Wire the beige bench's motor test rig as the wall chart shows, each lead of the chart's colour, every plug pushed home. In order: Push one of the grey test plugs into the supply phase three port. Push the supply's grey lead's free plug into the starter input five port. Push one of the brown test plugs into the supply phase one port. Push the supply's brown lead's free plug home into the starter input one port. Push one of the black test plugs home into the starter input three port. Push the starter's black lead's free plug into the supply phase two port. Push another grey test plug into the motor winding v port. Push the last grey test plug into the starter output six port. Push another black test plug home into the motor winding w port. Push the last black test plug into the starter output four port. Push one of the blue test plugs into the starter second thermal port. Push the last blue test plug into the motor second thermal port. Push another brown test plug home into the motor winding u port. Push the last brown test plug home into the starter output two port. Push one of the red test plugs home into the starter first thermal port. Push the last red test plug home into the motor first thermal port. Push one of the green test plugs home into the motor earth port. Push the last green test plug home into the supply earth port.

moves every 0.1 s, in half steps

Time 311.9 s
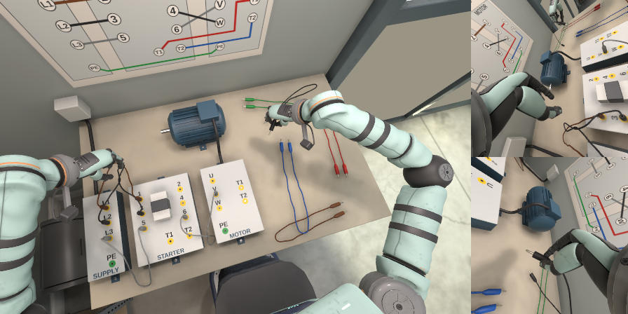C570 R536653330509598519410500544000t512531603i514549604m506538552e621624285 L433639287500600500441500419010t513477604i513445606m506463562e407630207

R443486409534490482500
R445490408534490484500
R446494410535492486500
R446498410537492485500
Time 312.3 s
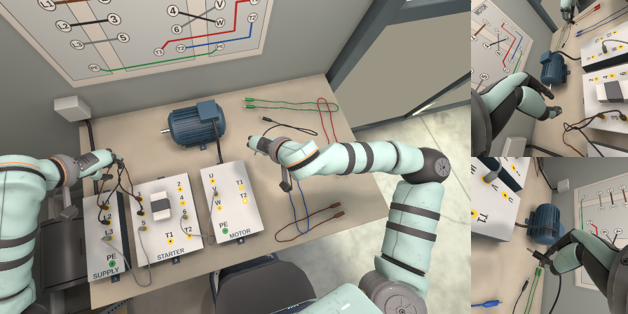C570 R524652311519587546408500538000t514531603i513549604m506538552e613617286 L433639287500600500441500419010t513477604i513445606m506463562e407630207

R446500410537492485500
R445502408535490486500
R445502408533490486500
R446504410534492488500
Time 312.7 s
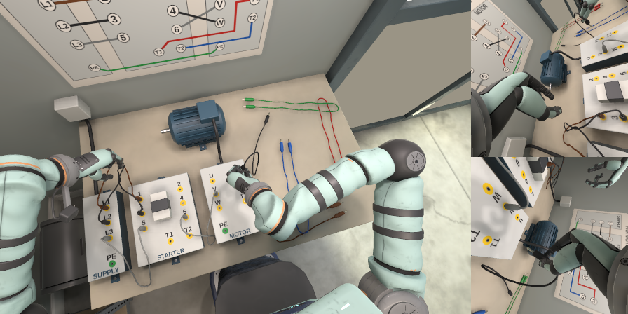C570 R511652291523568569405500531000t514531603i513549604m506538552e592609287 L433639287500600500441500419010t513477604i513445606m506463562e407630207

R446506410534492488500
R448510409532492489500
R453522416531494492500
R460536430527494493500
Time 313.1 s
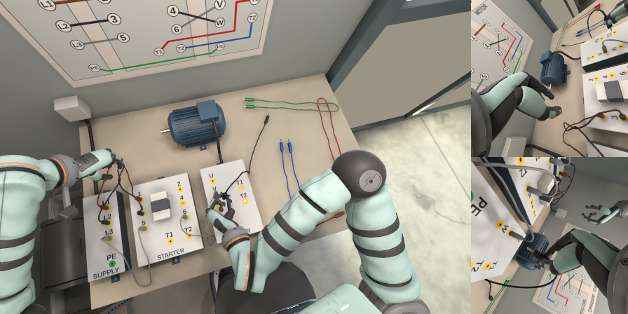C570 R500656273523546585404500526000t514531603i513549604m506538552e563600276 L433639287500600500441500419010t513477604i513445606m506463562e407630207

R475548454519494494500
R491556478514496497500
R501550491508498499500
R503540497
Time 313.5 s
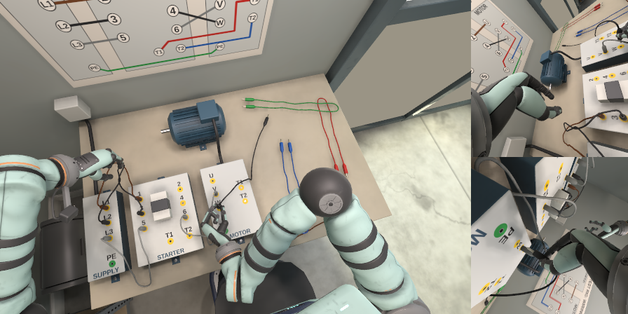C570 R497667269522537590403500524000t514531603i513549604m506538552e548603268 L433639288500600500441500419010t513477604i513445606m506463562e407630207

R501522497
Rt501521491i504478490
Rt500516494i503485494
Rt500511497i502489497
